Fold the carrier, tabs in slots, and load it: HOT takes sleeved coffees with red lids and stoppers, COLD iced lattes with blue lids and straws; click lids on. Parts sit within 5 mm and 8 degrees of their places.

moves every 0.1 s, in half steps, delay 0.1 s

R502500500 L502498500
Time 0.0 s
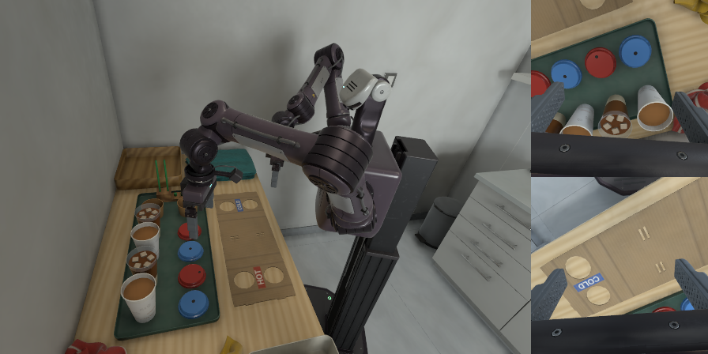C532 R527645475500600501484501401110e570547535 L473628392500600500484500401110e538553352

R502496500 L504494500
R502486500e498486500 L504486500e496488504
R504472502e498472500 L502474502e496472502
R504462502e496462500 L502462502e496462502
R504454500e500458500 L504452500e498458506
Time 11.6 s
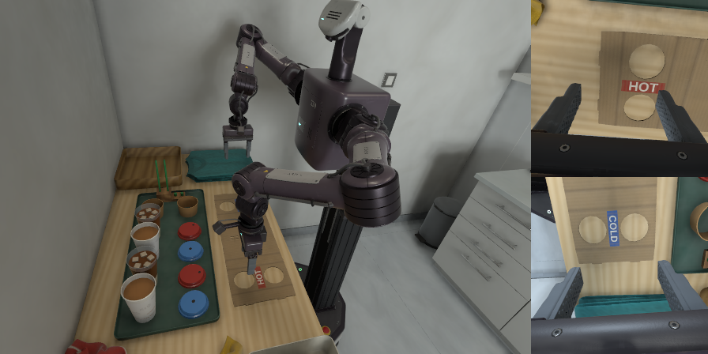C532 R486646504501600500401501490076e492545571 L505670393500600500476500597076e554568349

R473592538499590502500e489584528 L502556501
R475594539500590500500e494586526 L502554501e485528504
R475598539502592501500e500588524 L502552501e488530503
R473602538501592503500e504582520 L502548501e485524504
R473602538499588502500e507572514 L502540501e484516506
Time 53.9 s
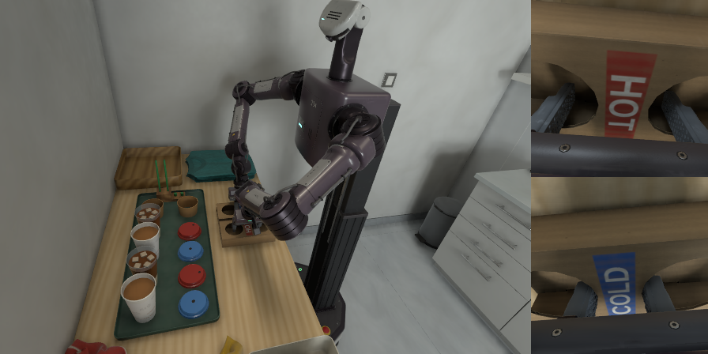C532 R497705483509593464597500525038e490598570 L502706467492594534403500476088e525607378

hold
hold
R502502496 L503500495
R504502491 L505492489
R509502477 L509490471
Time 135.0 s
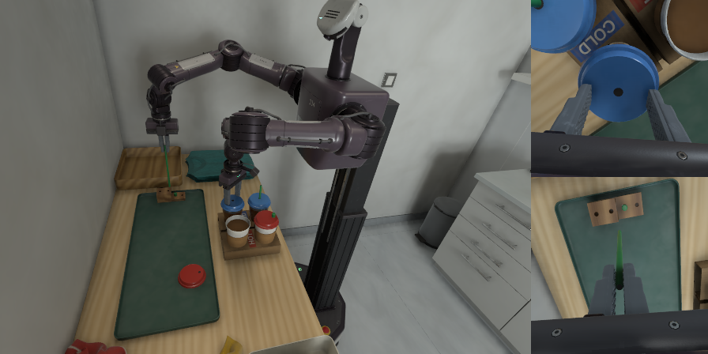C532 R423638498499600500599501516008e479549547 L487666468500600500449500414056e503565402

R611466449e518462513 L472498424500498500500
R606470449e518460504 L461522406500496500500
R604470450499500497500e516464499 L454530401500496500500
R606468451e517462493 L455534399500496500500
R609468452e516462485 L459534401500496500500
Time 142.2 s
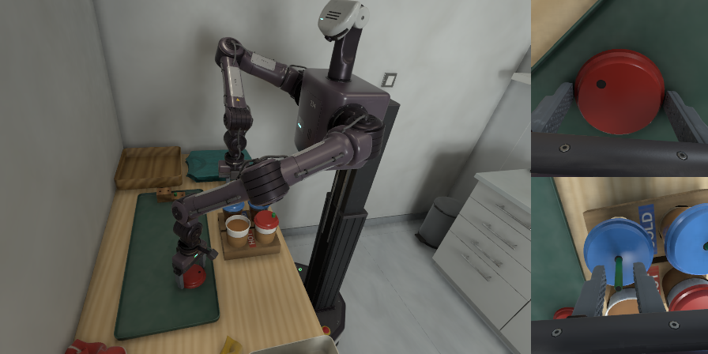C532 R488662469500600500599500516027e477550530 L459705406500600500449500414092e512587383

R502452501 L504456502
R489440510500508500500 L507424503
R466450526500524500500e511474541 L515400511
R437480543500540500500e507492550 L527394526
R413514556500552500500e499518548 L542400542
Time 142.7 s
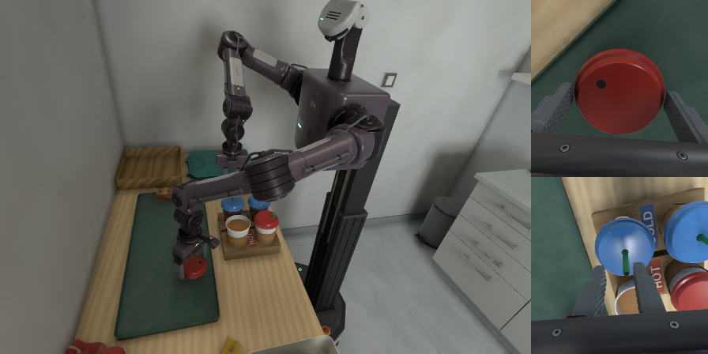C532 R482650472500600500600500504027e480544539 L461687408499600500449500414092e516575375

R399536563500558500500e494534546 L557414558
R397542566500560500500e494538537 L568432570
R398540564500560500500e493544532 L578448577
R401538564502560501500e492558531 L582456579
R401538564502560501500e491554518 L580462578
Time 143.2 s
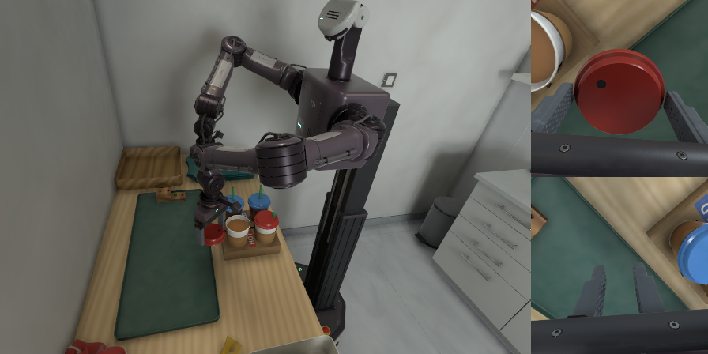C532 R454660489501600500587499450027e478555550 L479668426499600500449500414092e519566372

R401540564501560503500 L577468576e482488524
R402544562501558503500e490558497 L562486561e480496528
R405554559500556500500 L538516536
R420570551500548500500 L519526516
R437588534501536503500 L507514503
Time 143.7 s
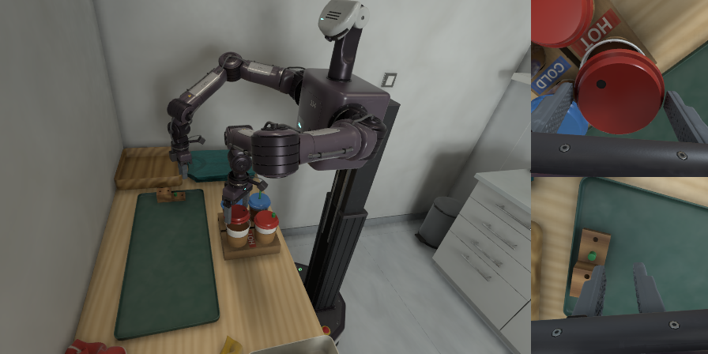C532 R427674506501600500547499412027e476570549 L494665441500600500449500414092e515566378

R464590520501524503500
R486572507501512503500 L503500499
R498544499
R504518497
hold
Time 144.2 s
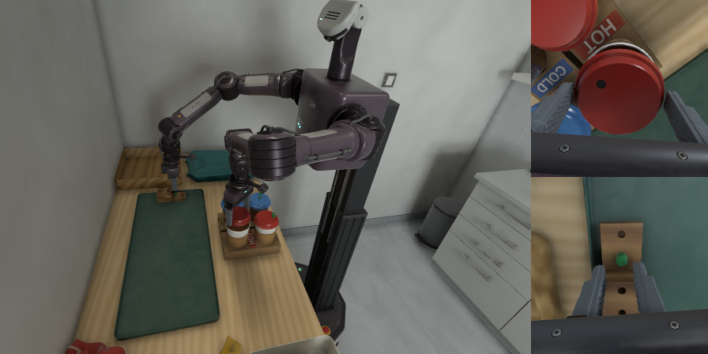C532 R419693511500600500533500405027e475583542 L494666442500600500449500414092e514567378

L503498499
hold
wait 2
R504496497 L504500497
hold
R505496498 L503500499
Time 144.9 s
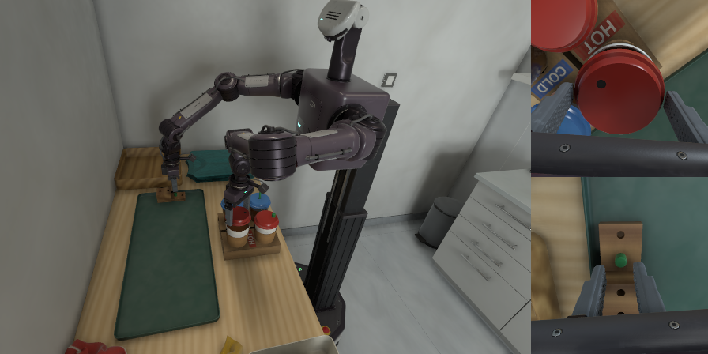C532 R419693510500600500533500406027e475583542 L494666441500600500449500414092e515567377

hold
hold
R502518501 L503514499
R500536500 L504528497
R503538499 L504530497
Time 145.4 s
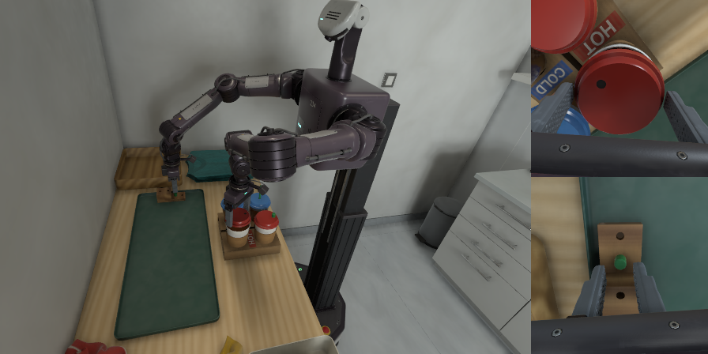C532 R419697510500600500533500406027e475586540 L495670441500600500449500414092e514569378

R503528499 L503524499
R504516500 L504518502
L504512500
L503506499
hold
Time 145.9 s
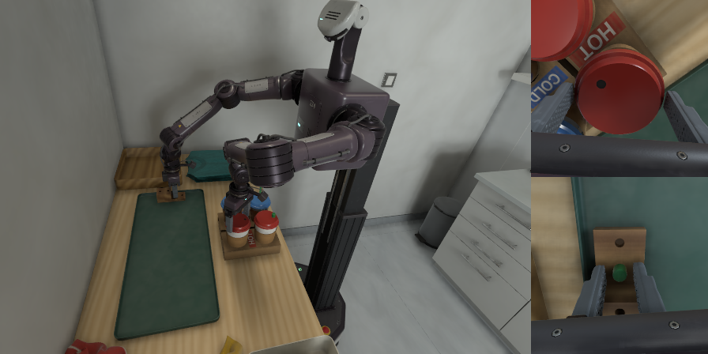C532 R419701510500600500533500406027e476589538 L495674441500600500449500414093e514572378

hold
L503500499500500500508
hold
hold
hold
L503496499
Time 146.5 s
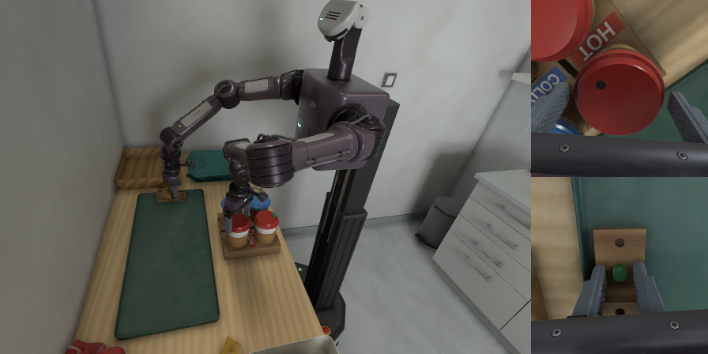C532 R419701510500600500533500406027e476589538 L495674441500600500449500414101e514572378

L503486499
L502476501
L502474501
L503476499
L503486499
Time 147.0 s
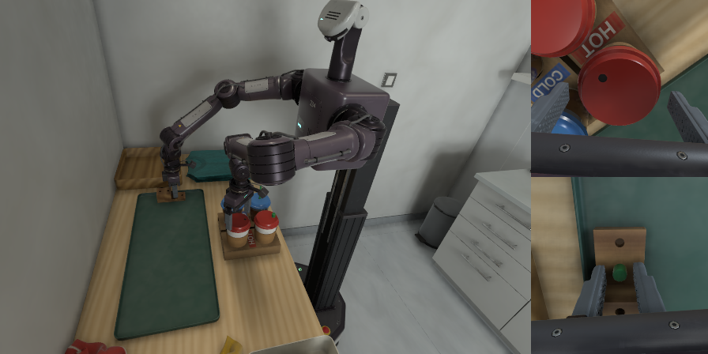C532 R419701510500600500533500406027e476589538 L495669441500600500449500414101e514569377

hold
hold
R504498500500500500481 L503498499500500500460
L503498499500500500460e497494505
L502498501500500500460
hold
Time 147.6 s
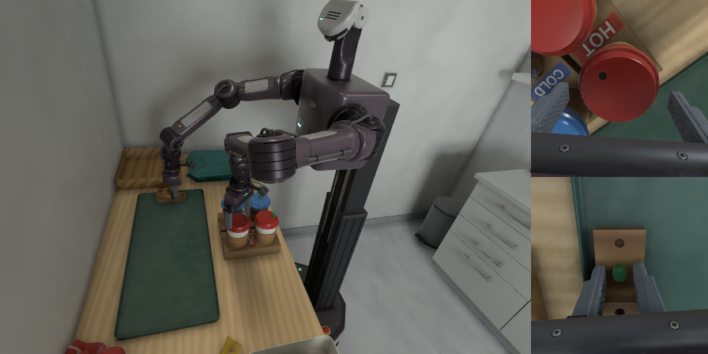C532 R419701510500600500533500406027e476589538 L495669441500600500449500414088e514568378

L503500499500500500468
L503500499
hold
hold
R503492499500500500496 L503500499
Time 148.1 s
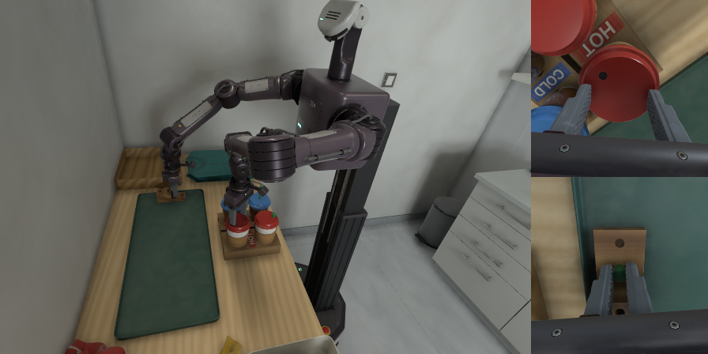C532 R419701510500600500533500406013e476589538 L495669441500600500449500414056e514568378

R503470499e499480502 L503510499
R508444497e495460515 L502522501
R522422486500498500500e499446530 L504524502
R540412468500494500500e501440531 L504526500
R559428451500488500500 L503528499
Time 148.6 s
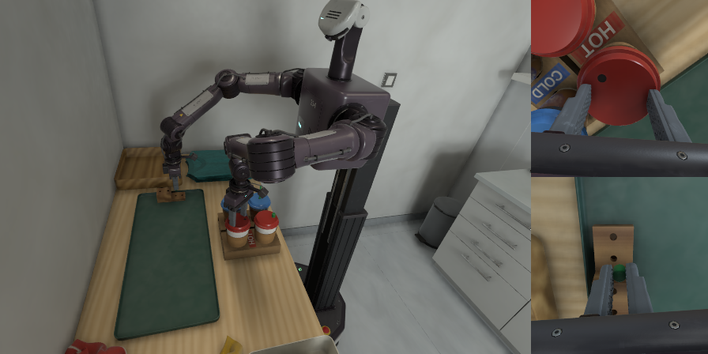C532 R423685506499600500535500406013e475577545 L495671441500600500449499414056e514569378

R575452436501486498500 L503522499
R583468429501484498500 L503504499
R584468427498484499500 L504484497
R587468429498484499500e498480486 L506462487
R592466429500484500500e495482469 L515448469501500503500
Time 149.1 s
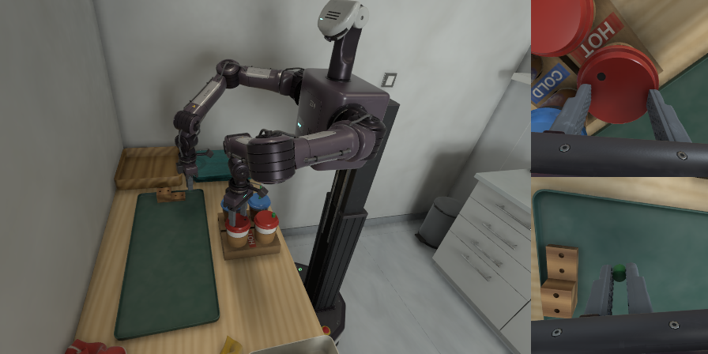C532 R445675488500600500548500412013e475570547 L494667440500600500449500414056e515567377

R594466428500484500500e494488462 L527458433502500505500
R591468426501484498500e493492455 L535470404504500506500
R586470426501484498500e493490450 L537476389505500504500
R586470426500484500500e495492440 L536478387503500504500
R587470429500484500500e497494437 L536478388502500505500
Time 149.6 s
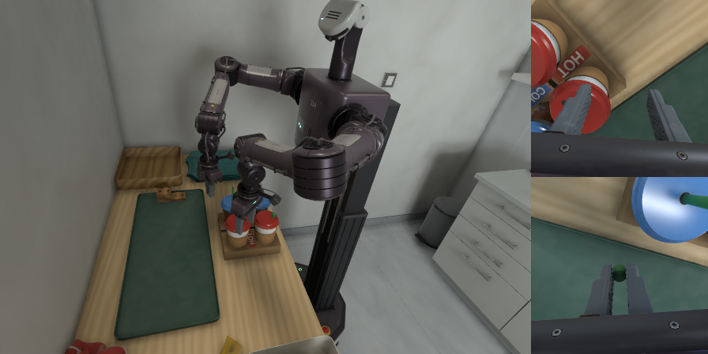C532 R470666468500600500561501421013e474566535 L503658415496600503449500414056e542563355

R586470430498484499500e501492434 L533478398502500505500
R586470432498484499500 L527482420
R587470433500484500500 L521488446501498503500
R582474435500486500500e515480417 L510492474
R575484440498486499500e523470420
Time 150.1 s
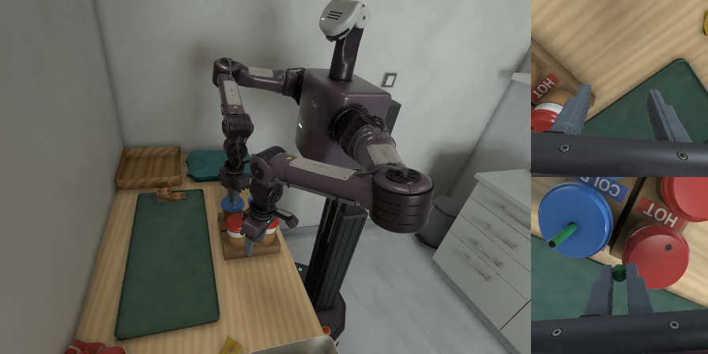C532 R494659448499600500572501431013e476563515 L509655395492600505449500414056e569566347

R552508461498490499500 L499498502498500499500
R526528483
R508522497
R503508504500498500500
hold
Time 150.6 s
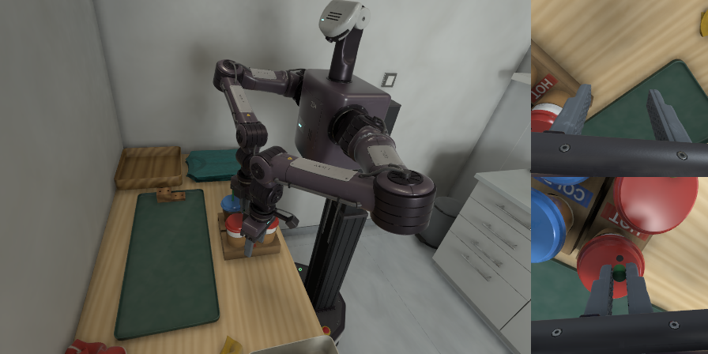C532 R501662442500600500576500435013e478563507 L509654395492600504449500414056e568567347

R502498501500500500500
R502498501
hold
hold
R500500504
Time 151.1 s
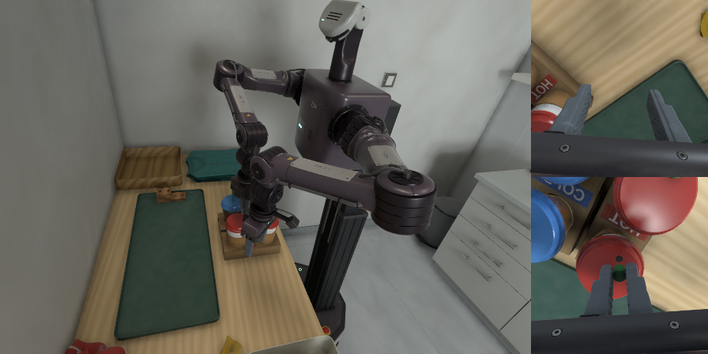C532 R501662442500600500576500435013e478563506 L509654395492600504449500414056e568567347

R499500506 L501498507
R499500506
hold
hold
R504500502
R504510500
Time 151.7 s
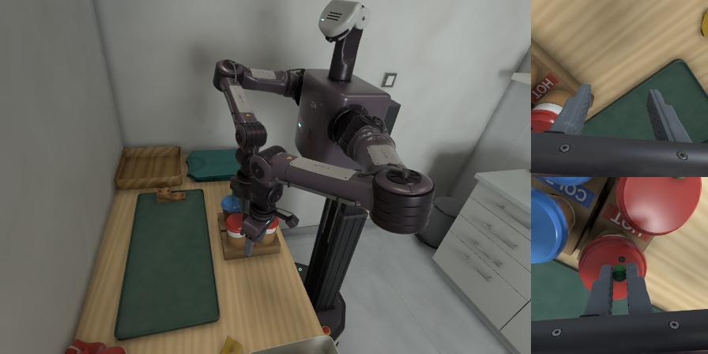C532 R500663443500600500576500435013e478564507 L509654396492600504449500414056e568567347

R504520500
R504520502
R504516502
R502512501
R501512503
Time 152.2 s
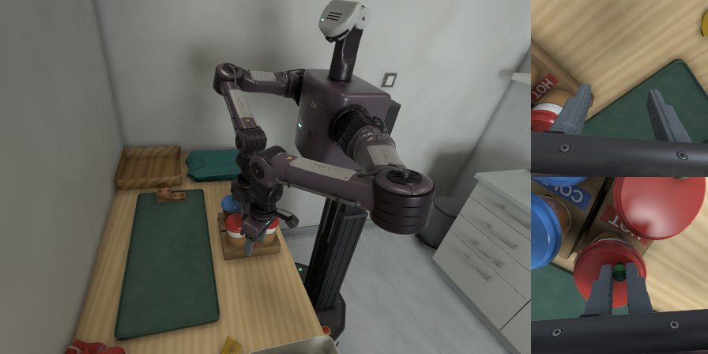C532 R501667442500600500576500435013e478567505 L509654396492600504449500414056e568567347

R503512504
R503514504
R503520504
R502524505
hold
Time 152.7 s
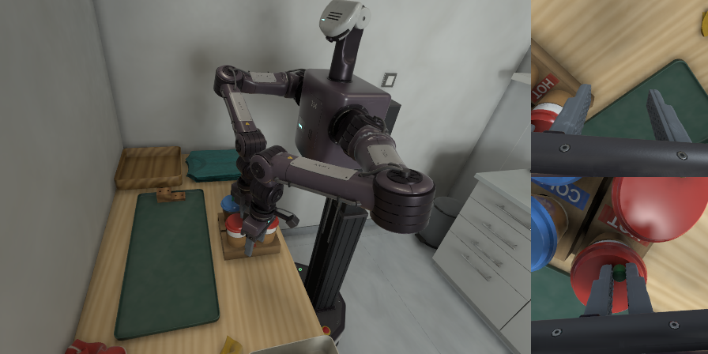C532 R501670442500600500576500435013e478568505 L509654396492600504449500414056e567566347

hold
R500506504
R500500504
R502498505e502494496
L501498503
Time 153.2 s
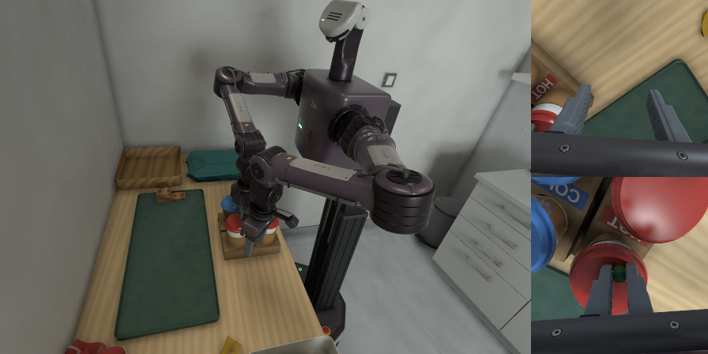C532 R501670442500600500576500435013e478568505 L509655396492600504449500414056e567566347

R503498504
hold
hold
hold
R501498503500500500517
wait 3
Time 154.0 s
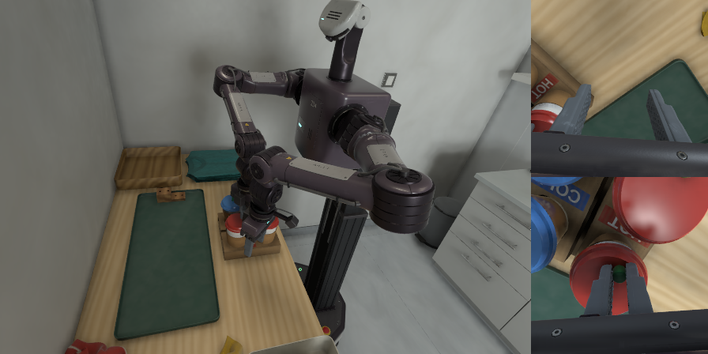C532 R501670442500600500576500435013e478568505 L509655396492600504449500414056e567566347

hold
hold
R501482503
R500454504
R498428519
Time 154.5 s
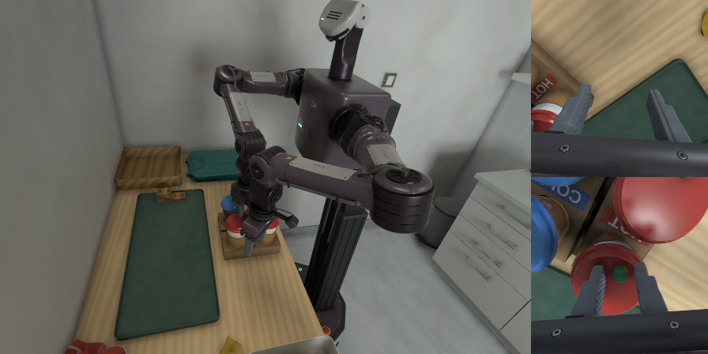C532 R501667442500600500576500435030e478565506 L509655396492600504449500414056e567566347

R491412542499498502500
R481420573497494501500e491446584
R472448600497492501500e492456609
R467476615497492501500
R467492620496492503500
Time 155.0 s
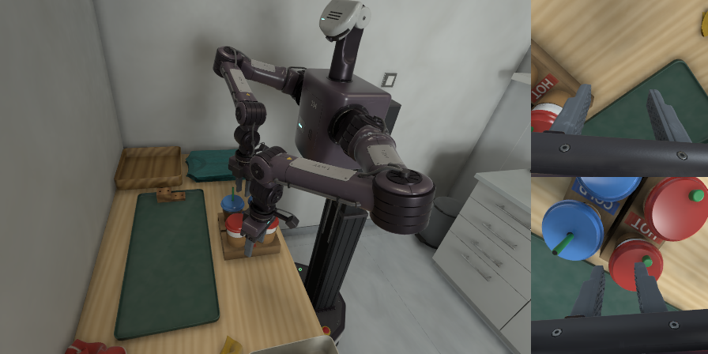C532 R496649460499600498579500438030e476554532 L509655396492600505449500414056e567566347

R465498619498492504500
R467500620499492502500e532500628
R467500620499494502500e546504635
R467498620496494503500e564512630
R468500618496492503500
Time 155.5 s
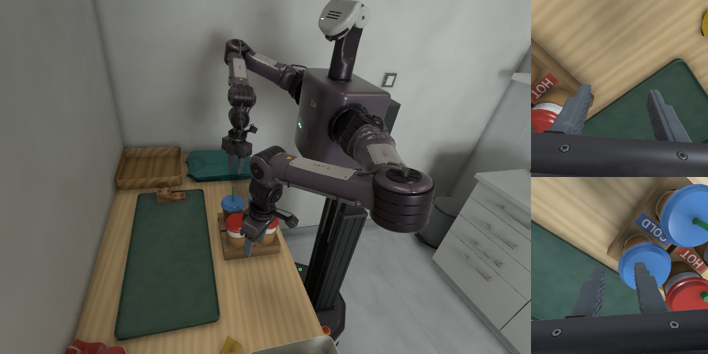C532 R486648493497600495583500444030e487555570 L509655396492600505449500414056e568566347

R467504615498492504500
R473516594499494502500
R485534555
R495534524502498501500
R499516506
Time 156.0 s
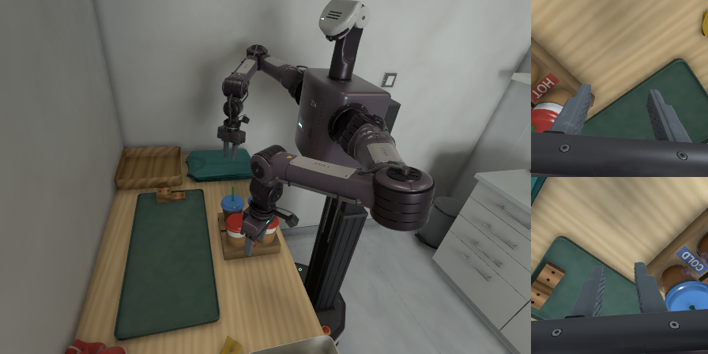C532 R479653516496600492586499449030e502563589 L509654396492600504449500414056e568566347

hold
R503498499
hold
hold
hold
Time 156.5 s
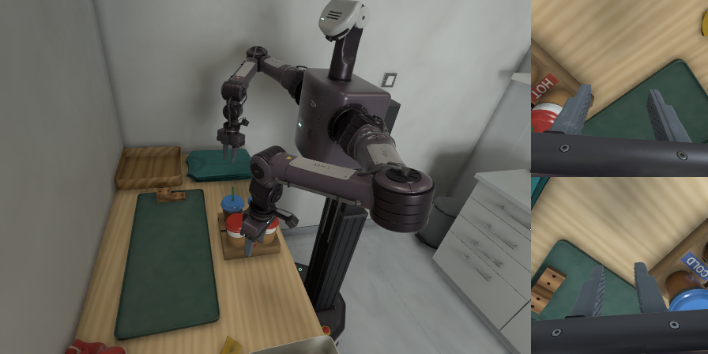C532 R479655516495600493586500449030e502563589 L509654396492600504449500414056e568566347

hold
hold
hold
hold
hold
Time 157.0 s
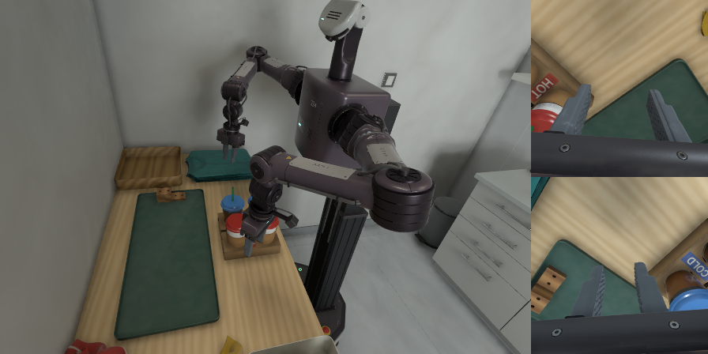C532 R479655516496600493586500449030e502563588 L509655396492600504449500414056e568566347

hold
hold
hold
hold
hold
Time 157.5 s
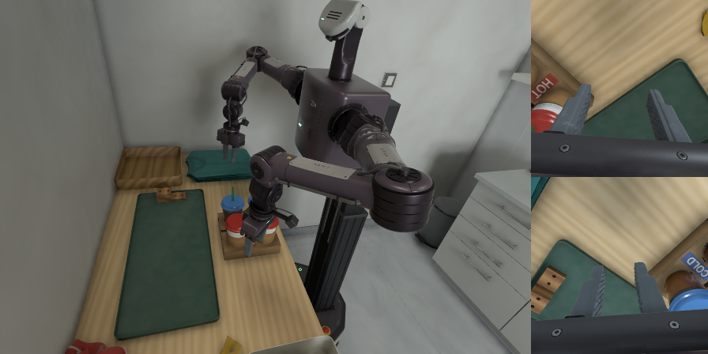C532 R479655516496600493586500449030e502563588 L509654396492600504449500414056e568566347

done
